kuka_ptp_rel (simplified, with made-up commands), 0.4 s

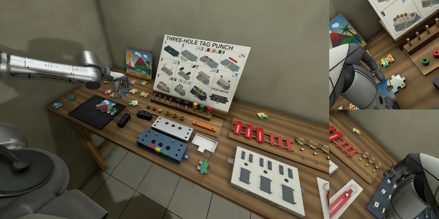R joints 49 116 -53 118 -79 42 -165, 479 -427 1049, 0 0 -100, 99 14 0, 104, tips 9 -10 133, 25 112 135, 7 113 135, -11 113 131. L joints 58 102 -79 118 67 -31 46, 571 508 940, 0 -6 -100, -100 3 0, 21, tips 15 -24 123, 18 -74 124, 7 -49 68, -11 -47 61. Torso joints 679. Base. Head 28 42. Camera 128 39 1385, 66 35 -67, 47 -88 0

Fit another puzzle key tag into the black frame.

L: PTP_REL {A1 -1.08, A2 2.07, A3 0.02, A4 -11.78, A5 21.42, A6 3.62, A7 -23.21}
L: GRIP(5.5)
